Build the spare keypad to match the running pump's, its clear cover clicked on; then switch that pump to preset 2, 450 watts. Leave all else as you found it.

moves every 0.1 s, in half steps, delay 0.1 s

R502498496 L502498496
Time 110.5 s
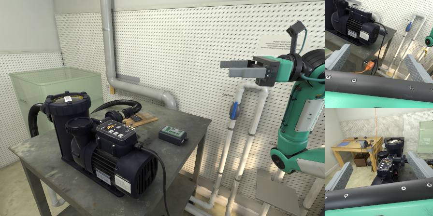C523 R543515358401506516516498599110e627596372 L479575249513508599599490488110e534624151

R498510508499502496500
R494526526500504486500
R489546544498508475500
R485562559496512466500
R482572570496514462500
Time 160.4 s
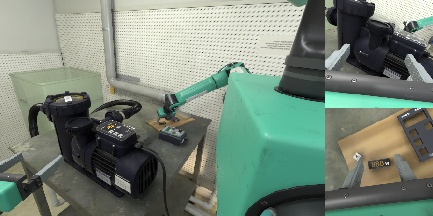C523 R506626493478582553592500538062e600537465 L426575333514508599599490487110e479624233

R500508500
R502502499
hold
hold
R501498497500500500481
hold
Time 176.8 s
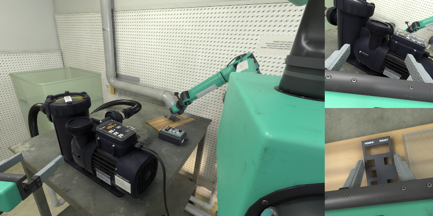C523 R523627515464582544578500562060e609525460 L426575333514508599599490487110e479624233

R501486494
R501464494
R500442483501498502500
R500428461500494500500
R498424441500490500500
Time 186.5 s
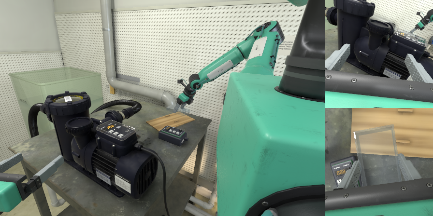C523 R528600478465589527561500579073e617491442 L426575333514508599599490487110e479624233

R471520401500488500500
R476526412500490500500
R480530429500492500500
R489532452498494501500
R496534476
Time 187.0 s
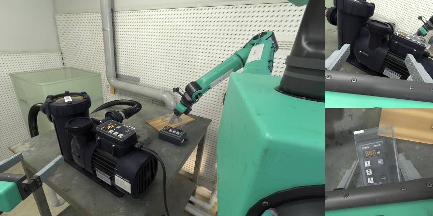C523 R521606454461589524552500585073e617502448 L426575333514508599599490487110e479624233

R500526490
R502512496
hold
hold
R501506497502500499500
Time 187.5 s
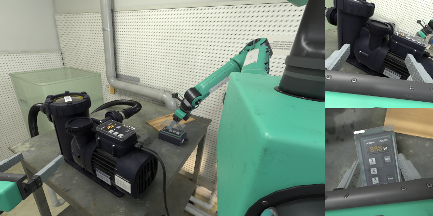C523 R520612451461589523551501586073e616507452 L426575333514508599599490487110e479624233

R502516499502500496500
R502522499
R502520496
R502510496
hold
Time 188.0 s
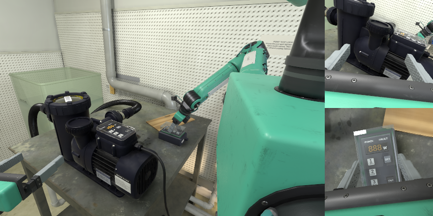C523 R520616451462590523552499586073e614511454 L426575333514508599599490487110e479624233

hold
hold
hold
R502502499
R500504500501498502500
R501508497
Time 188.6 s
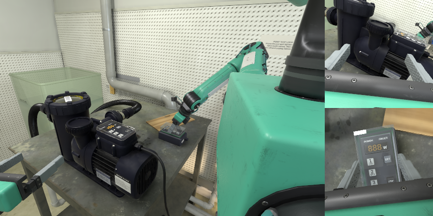C523 R520617451462590524551499586073e614512454 L426575333514508599599490487110e479624233

R501508497
R501508497
R502512499
R500514500
R500520500
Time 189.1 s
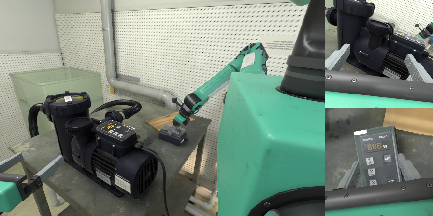C523 R520618451461589524551499586073e613513455 L426575332514508599599490487110e479624233

R500524500
R499528498
R501500502500500500500
R500500500499500498500
hold
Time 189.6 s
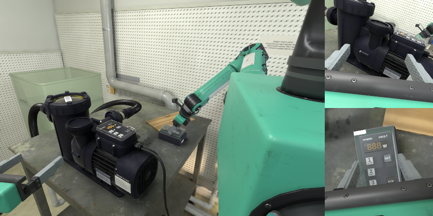C523 R520619452461588525551499586073e614513455 L426575333514508599599490487110e479624233

hold
hold
hold
R501496497499500498500
R501494497
hold
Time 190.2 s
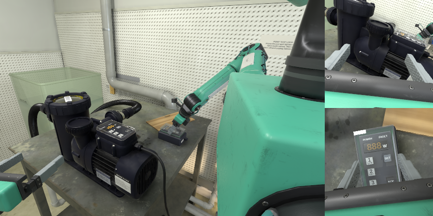C523 R520619452461589524551499586073e613513455 L426575333514508599599490487110e479624233

R501494497
hold
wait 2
R502498496500500500500
hold
hold
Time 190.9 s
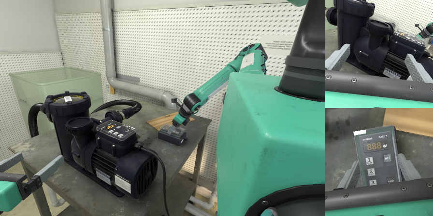C523 R520619452461589525551499586073e613513455 L426575333514508599599490487110e479624233

hold
R501498497500500500500
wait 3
R501498497500500500515
hold
hold
R503498498
R503492498
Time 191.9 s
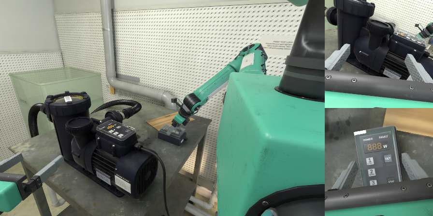C523 R520619452461589525551499586088e613513455 L426575333514508599599490487110e479624233

R504472499499502498500
R507452507499504498500
R518448534499510498500
R532454561500518500500
R541464581501526502500
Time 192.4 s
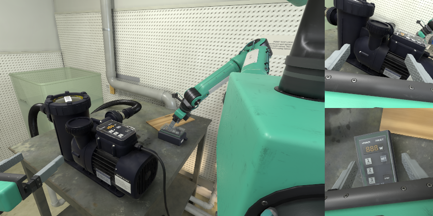C523 R522611455463589525554499584088e616506451 L426575333514508599599490487110e479624233

R545474590503530501500
R547484594503530501500
R547490594503532501500
R547498594504532502500e501494497
R547508594505530504500
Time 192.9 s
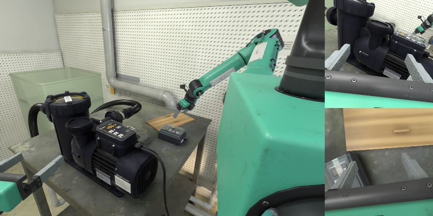C523 R533605479470589535574499567088e620498444 L426575333514508599599490487110e479624233

R545520590505528504500
R544532586505526504500
R539542575505522504500
R534546564504518502500
R525548548504512502500
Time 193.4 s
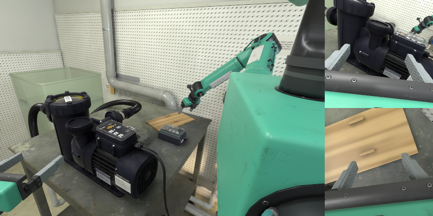C523 R545612503477586545589500546088e620503447 L426575333514508599599490487110e479624233

R518544534504508502500
R510538515
R504530502500502500500
R501516497
hold
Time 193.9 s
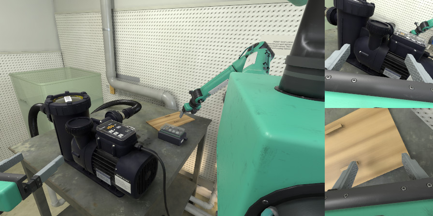C523 R549624512479586547592500540088e618512452 L426575333514508599599490487110e479624233

R502496496
hold
hold
R502498499500500500472
R504502499503500501500
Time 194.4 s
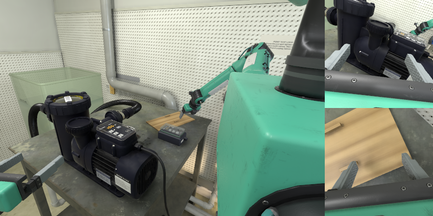C523 R549625511479586547592500540088e618512452 L426575333514508599599490487110e479624233

R504506499
R504514499
R501520502
R499522503
R499520503
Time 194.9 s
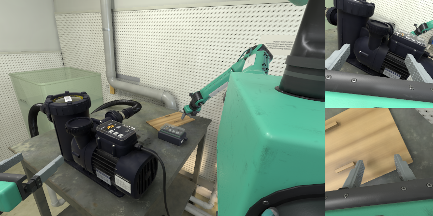C523 R549628512479585548592500540060e618515453 L426575333514508599599490487110e479624233

R500514500
R502510499
R502512499
hold
hold
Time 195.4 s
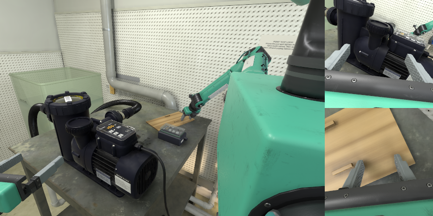C523 R549630513478585549592501540060e617517454 L426575332514508599599490487110e479624233

R499512498
R483514497
R462518494
R437520492
R421520491
R411522490499498498500
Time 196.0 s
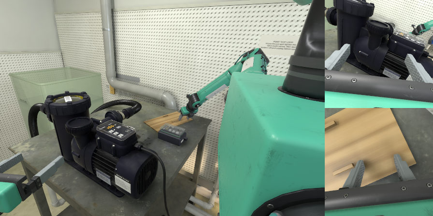C523 R542630512478584549592501539060e615520456 L426575332514508599599490487110e479624233

R407522491
R403522489
R403522489
R403522489
R406522489
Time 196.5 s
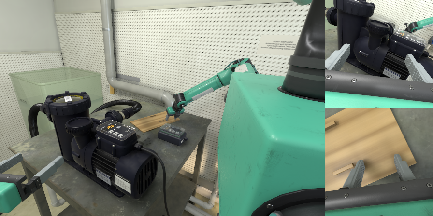C523 R519630510478584549592500540059e605533463 L426575332514508599599490487110e479624233

R406522489
R407522488
R414522488
R423522490499498498500
R437522492
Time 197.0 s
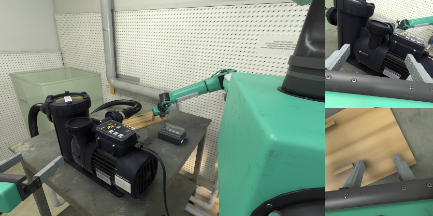C523 R496630509478584549592501539059e591547467 L426575332514508599599490487110e479624233

R451522492
R472522495
hold
R498522497
hold
R499520496 L498500501500500500460
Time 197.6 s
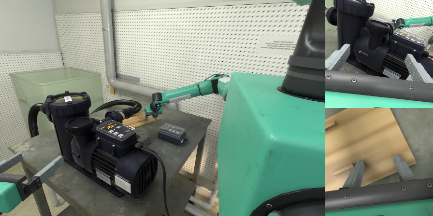C523 R486630508478584550592501540060e584553468 L426575332514508599599490487110e479624233

R509504492 L498500501500500500460
R524484486 L502500503498500501460
R542456483 L517496510492500506460
R555428482 L536492517483500514460
R562416482 L550492527474502522460
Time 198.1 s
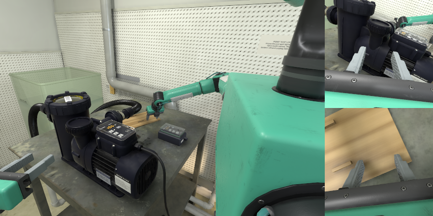C523 R489626506478585549592500540060e589549467 L427575334514511598599491487041e478623233

R565416485 L556494537468504524500
R563418486 L559494544463504528500
R561422487 L562492548460506530500e435450532
R556428491 L565492545459508528500
R549436491 L563492542462508526500
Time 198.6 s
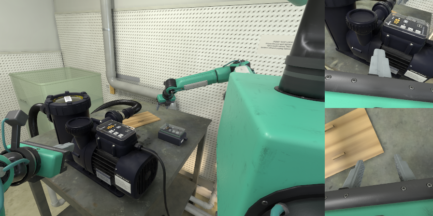C523 R506605502478584549591500540060e607532462 L441573345511542590598510483000e466613235

R542446491e540474477 L555492535465508524500
R533458492 L549492529470508520500
R518476495 L540492523474508515500
L531494517479508512500
L517496508488504508500
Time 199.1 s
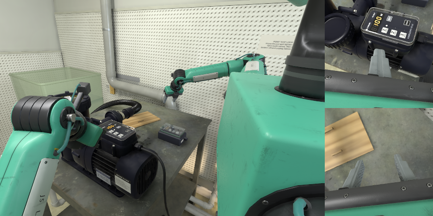C523 R516593501478585549591500540060e617524456 L455572355506569572593523471000e451598249

L507498500
hold
hold
hold
L502500499
